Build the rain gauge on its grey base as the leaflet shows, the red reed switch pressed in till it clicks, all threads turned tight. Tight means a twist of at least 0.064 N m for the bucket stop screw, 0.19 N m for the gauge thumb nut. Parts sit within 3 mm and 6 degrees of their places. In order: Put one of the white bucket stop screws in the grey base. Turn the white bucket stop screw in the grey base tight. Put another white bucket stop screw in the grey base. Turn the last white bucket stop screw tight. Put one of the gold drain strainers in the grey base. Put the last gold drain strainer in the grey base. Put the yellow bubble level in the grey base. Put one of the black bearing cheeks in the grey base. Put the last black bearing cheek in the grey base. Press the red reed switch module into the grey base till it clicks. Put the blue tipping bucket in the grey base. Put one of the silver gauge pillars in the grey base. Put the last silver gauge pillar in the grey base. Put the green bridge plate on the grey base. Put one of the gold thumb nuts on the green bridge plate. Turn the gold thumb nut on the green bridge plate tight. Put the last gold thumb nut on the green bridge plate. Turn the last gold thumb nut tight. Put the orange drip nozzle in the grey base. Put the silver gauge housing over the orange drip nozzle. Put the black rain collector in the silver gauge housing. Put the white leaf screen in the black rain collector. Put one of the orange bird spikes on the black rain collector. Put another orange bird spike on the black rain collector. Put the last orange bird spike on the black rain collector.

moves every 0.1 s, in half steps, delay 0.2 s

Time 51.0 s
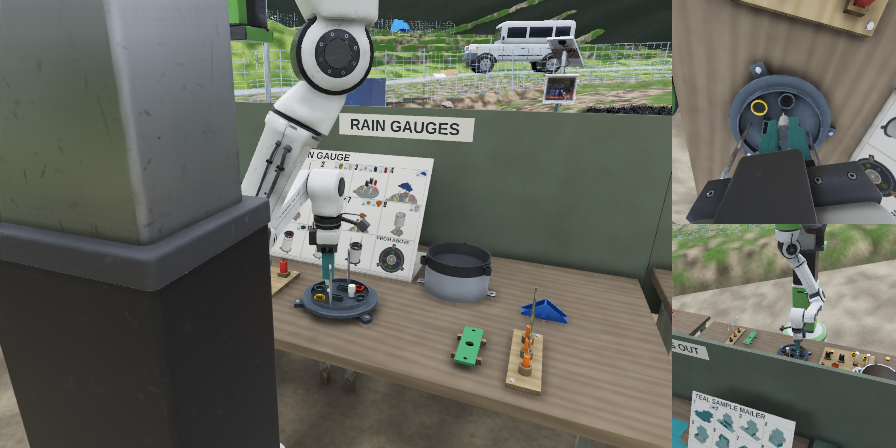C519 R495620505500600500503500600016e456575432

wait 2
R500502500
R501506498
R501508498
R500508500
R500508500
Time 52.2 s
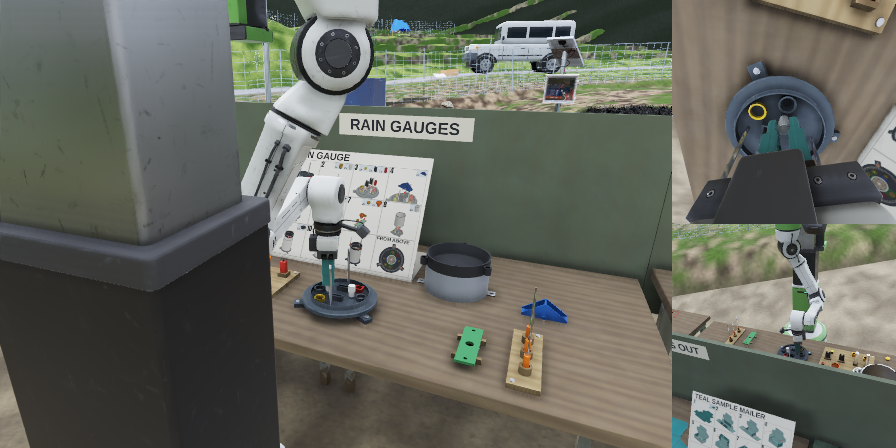C519 R495624505500600500503500600017e456574431

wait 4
R500500500500522500500
R500500500500548500500
R500500500500576500500
R500500500500596500500
R500500500500606500500
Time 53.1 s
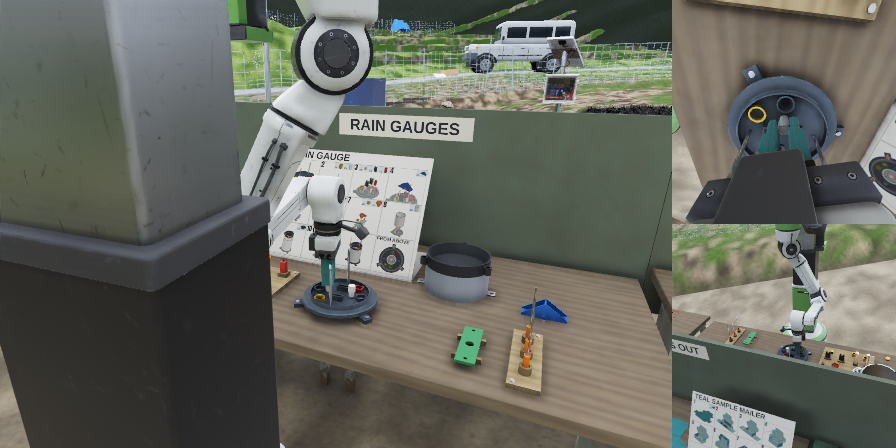C519 R495624505500600500520500598017e452573433

R500500500500608500500
R500500500502608501500
R500500500502608501500
R500500500500608500500
R500500500500608500500
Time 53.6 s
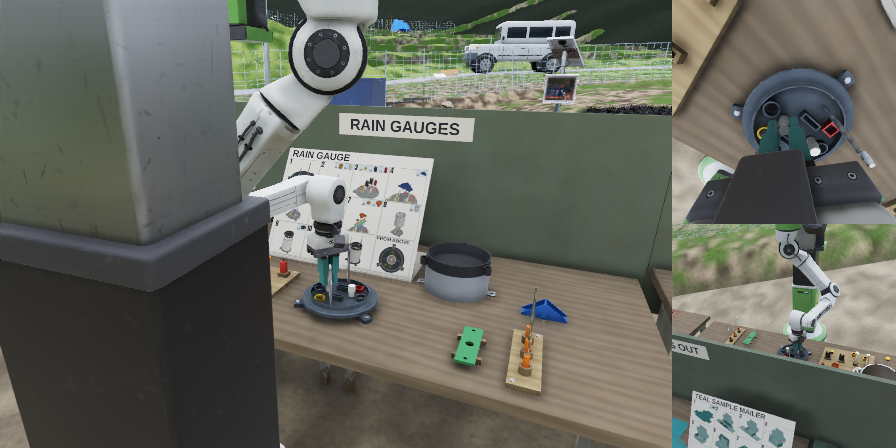C519 R495624505500600500592500540017e436560446

R500500500500608500500
R500500500500608500500
R500500500500608500500
R500500500502608501500
R500500500502608501500
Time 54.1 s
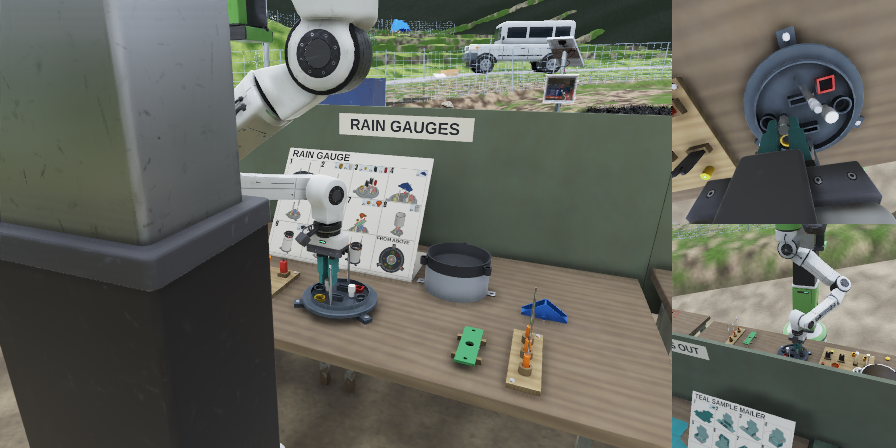C519 R495624505500600500582499443017e427543462

R500500500500610500500
R500500500499610502500
R500500500501608503500
R500500500502608501500
R500500500500608500500
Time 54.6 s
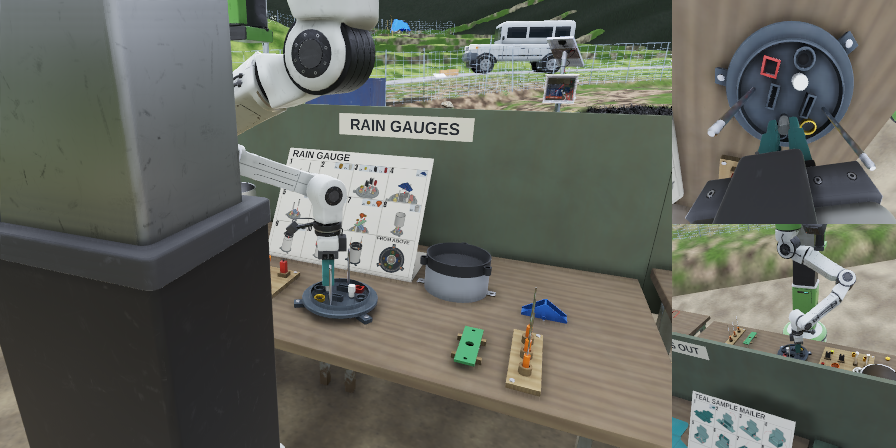C519 R495624505500600500495500400017e426527480

R500500500500608500500
R500500500500608500500e519466535
R500500500500608500500e507492510
R500500500500604500500e503498504
R501500498500586500500e500500500
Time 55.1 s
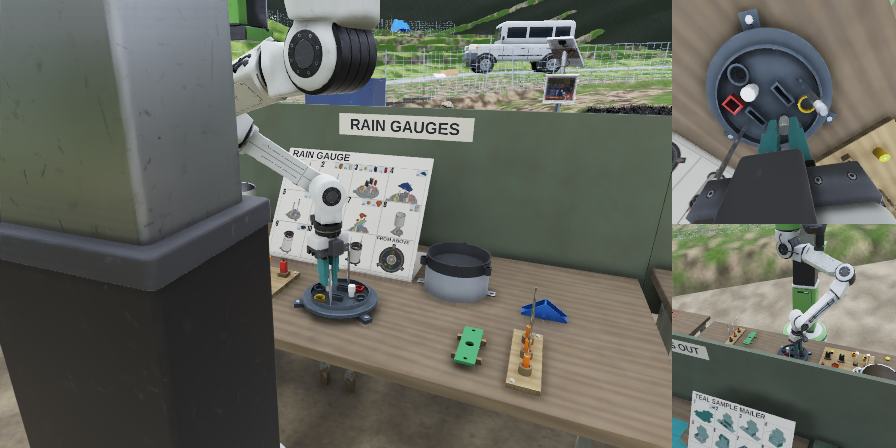C519 R495624505500600500413500451017e432513494

R501500498500562500500e500500500
R501500498500534500500
hold
hold
R498500499500500500510
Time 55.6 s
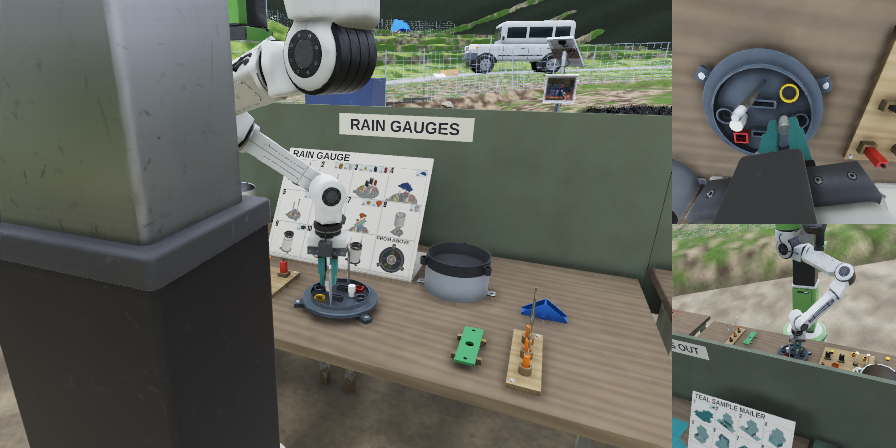C519 R495624505500600500402500517017e432513494

R498500499500500500507
hold
R500498500
R500498500500496500500
R500500500500476500500
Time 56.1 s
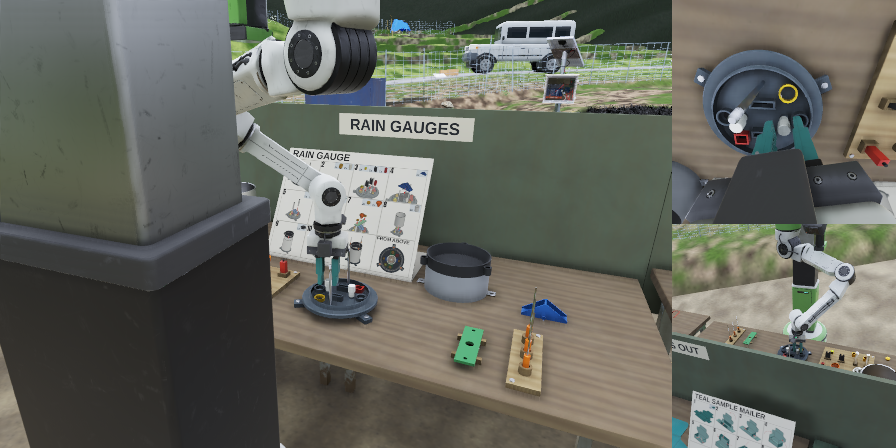C519 R495624505500600500402500518027e432512494

R500500500500454500500
R502500501500428500500
R500500500500410500500
R500500500500402500500
R500498500500400500500
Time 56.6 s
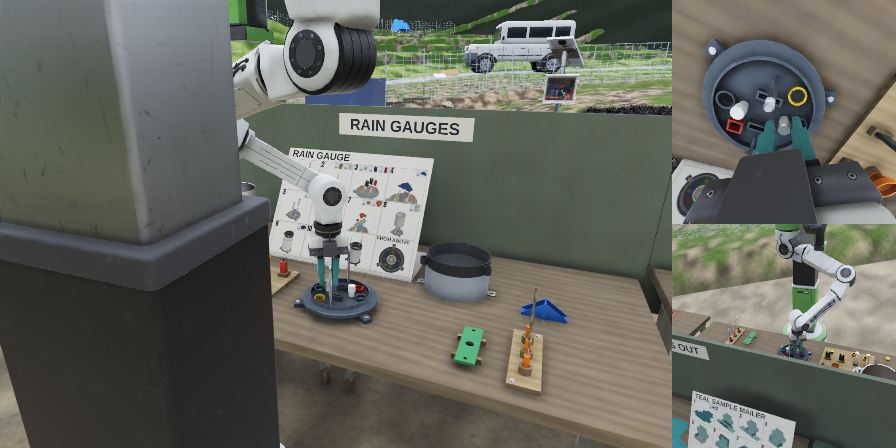C519 R495624505500600500403500477024e429517490

R500498500500398500500
R500500500500398500500
R501500498500400500500e499560440
R501500498500400500500
R500500500499400502500
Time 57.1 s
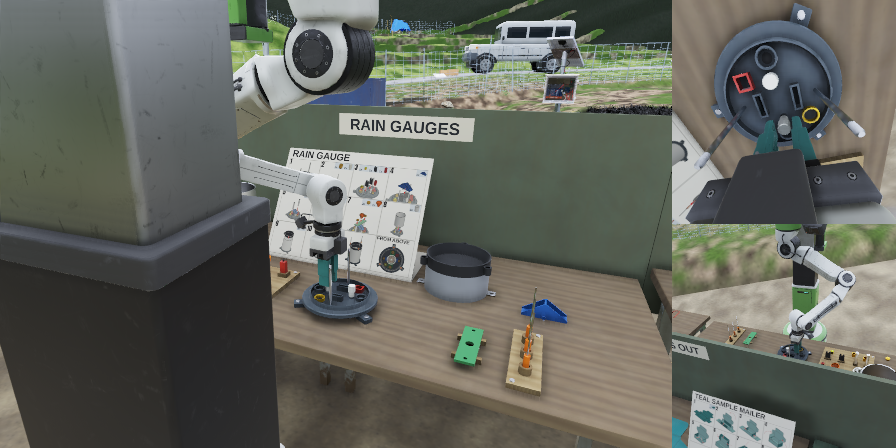C519 R495624505500600500461500408024e425531475

R500500500499400502500
R500500500502398501500
R500500500502398501500
R500500500500400500500e531560442
R500500500500400500500
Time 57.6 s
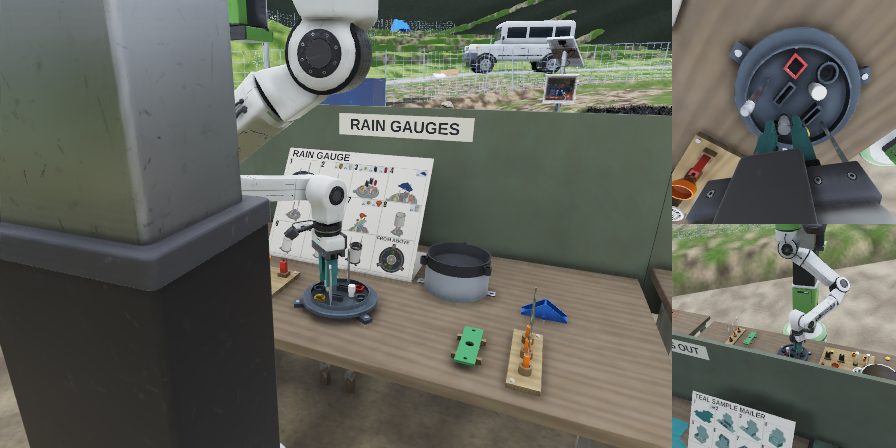C519 R495624505500600500552500415024e428546459

R500498500500400500500
R500500500499400502500
R502500501499400502500
R503500499500398500500e559552450
R500498500500398500500
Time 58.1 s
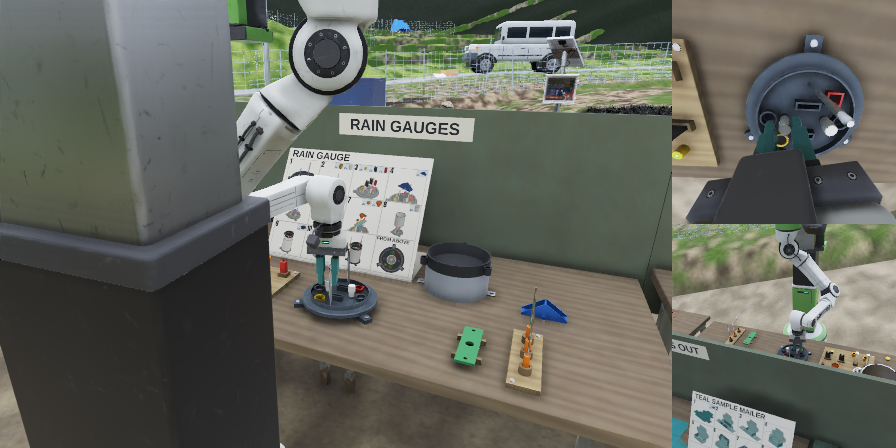C519 R495624505500600500600500492024e438561444

R500500500500400500500
R500500500500400500500
R500500500500400500500e566534467
R500498500499400502500
R500498500499402502500
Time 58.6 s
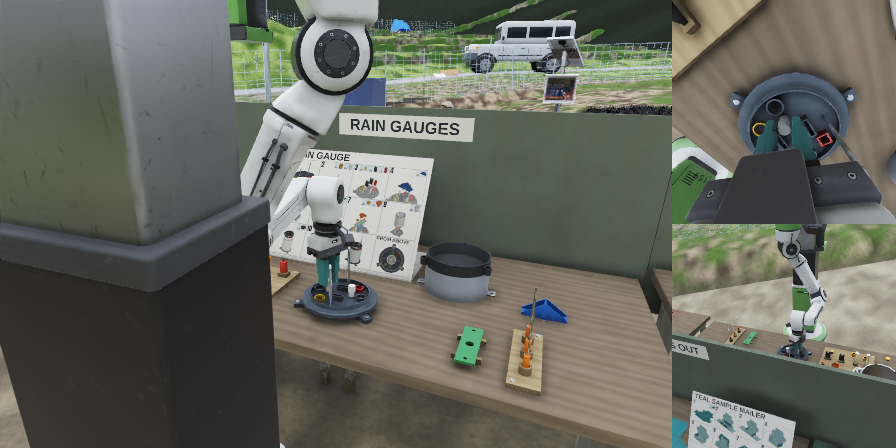C519 R495624505501600500565500576024e453573432

R500500500500420500500
R500500500500442500500e513506495
R501500498500468500500
hold
R500500500500498500500
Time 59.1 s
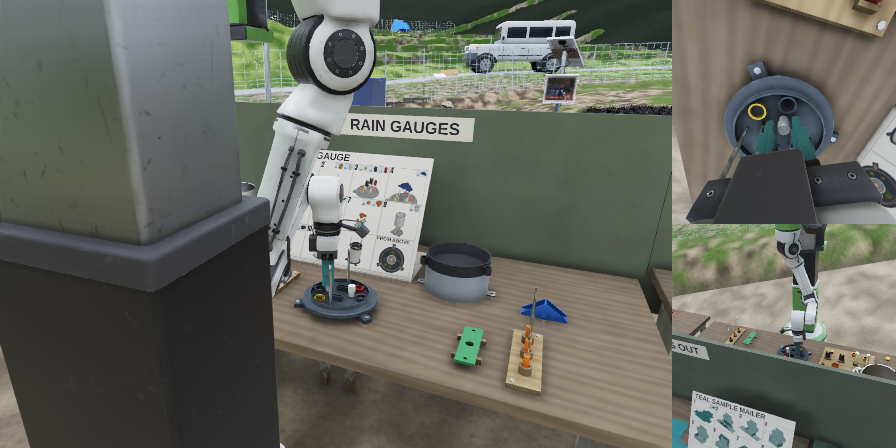C519 R495624505500600500498500600024e465579427

R500500500500500500490
hold
R500498500
hold
hold
hold
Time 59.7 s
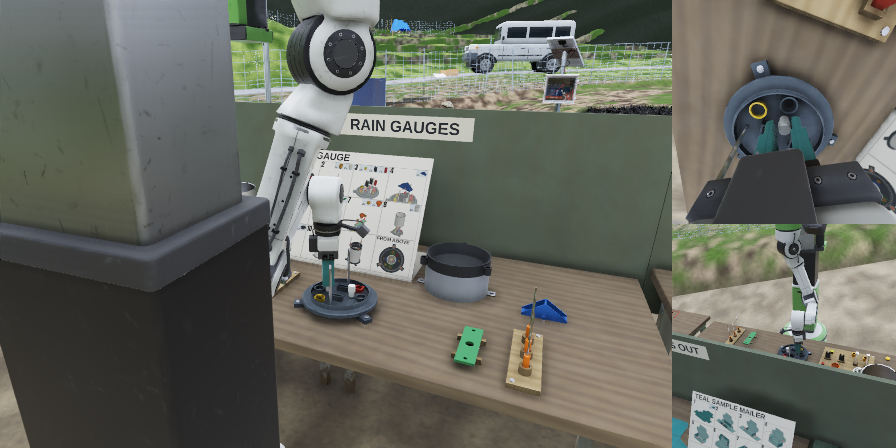C519 R495624505500600500496500600018e465579427

R500500500500504500500
R500500500500522500495
R500500500500546500500
R500500500500576500500
R500500500500598500500
R500500500500606500500
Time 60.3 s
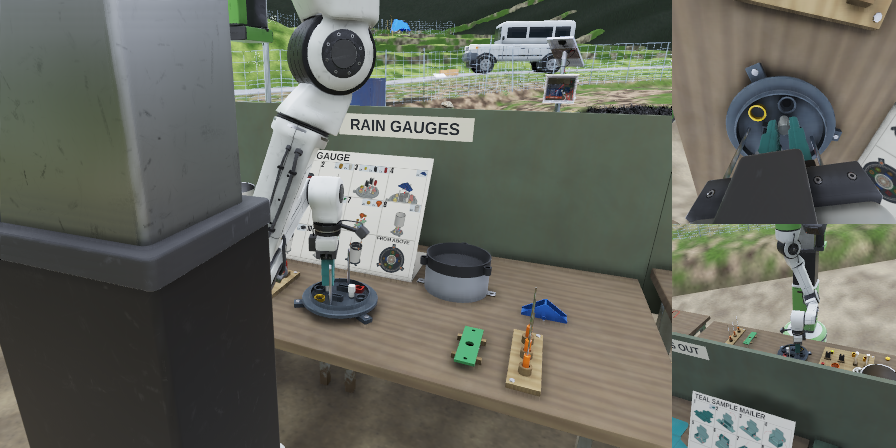C519 R495624505500600500513500599017e462578428

R500500500502608501500e434460538
R500500500502610501500
R500500500500610500500
R500500500500610500500
R500500500500610500500
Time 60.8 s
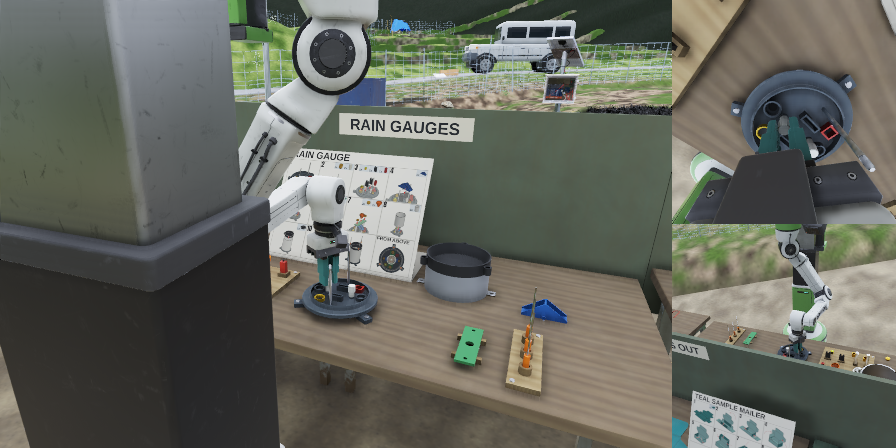C519 R495624505500600500589500545017e445568438

R500500500500610500500e456446557
R500500500502610501500
R500500500502608501500
R500500500502608501500
R500500500500610500500
